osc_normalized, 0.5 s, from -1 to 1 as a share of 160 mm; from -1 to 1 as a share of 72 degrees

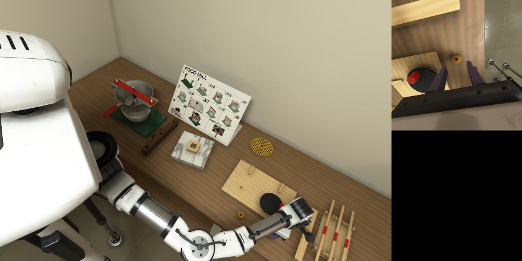R 751 -389 856, 0 0 -100, -89 -46 0, 46. Base. Camera 267 -420 1786, 38 52 -77, 86 -51 8

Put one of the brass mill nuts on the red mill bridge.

[0.001, 0.003, -0.184, 0.000, -0.001, 0.007, 0.16, 0.000, 0.000, 0.000]
